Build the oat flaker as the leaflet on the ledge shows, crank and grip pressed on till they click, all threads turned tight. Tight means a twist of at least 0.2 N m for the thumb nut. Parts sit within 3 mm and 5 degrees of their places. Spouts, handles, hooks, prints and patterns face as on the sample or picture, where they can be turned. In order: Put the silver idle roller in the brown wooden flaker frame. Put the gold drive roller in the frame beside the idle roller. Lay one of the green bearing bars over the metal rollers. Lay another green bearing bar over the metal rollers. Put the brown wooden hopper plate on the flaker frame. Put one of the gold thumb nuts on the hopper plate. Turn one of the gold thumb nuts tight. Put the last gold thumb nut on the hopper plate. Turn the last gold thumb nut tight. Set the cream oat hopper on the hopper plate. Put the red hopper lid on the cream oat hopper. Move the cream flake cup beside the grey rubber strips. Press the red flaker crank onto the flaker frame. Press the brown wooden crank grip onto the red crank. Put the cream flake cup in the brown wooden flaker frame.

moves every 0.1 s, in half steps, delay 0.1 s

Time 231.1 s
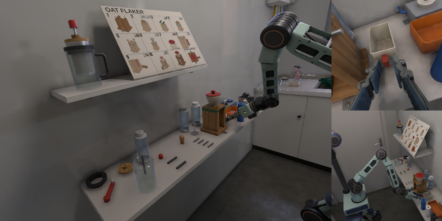C519 R588608495451558565579500561026e598494408

hold
R500498500502502501497
hold
R500500500500500500475
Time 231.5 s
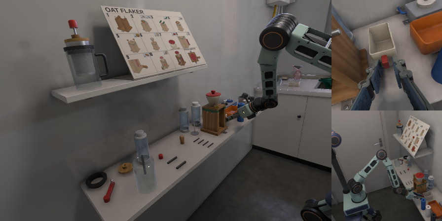C519 R588608496451557566580500560023e598495408

hold
R500500500
hold
hold
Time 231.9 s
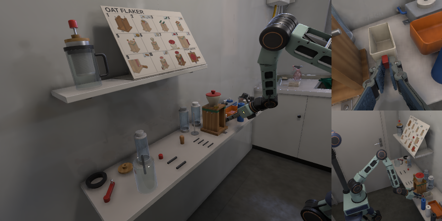C519 R588608496451558565580500560011e598495408

hold
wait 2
R502484494
R509466488
R523454468499502497500
